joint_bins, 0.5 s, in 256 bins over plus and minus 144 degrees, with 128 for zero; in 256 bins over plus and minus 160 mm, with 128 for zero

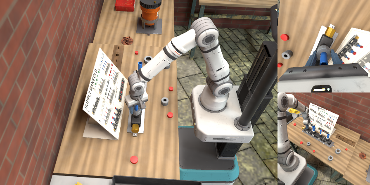R joints -15 19 117 -1 44 -101, 498 118 107, 1 -1 -100, 89 45 0, 46. Torso joints 429. Base. Camera 476 941 1276, 1 -63 -78, -100 -2 1

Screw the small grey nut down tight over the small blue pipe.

128 128 128 128 128 171 93 128 128 128 128
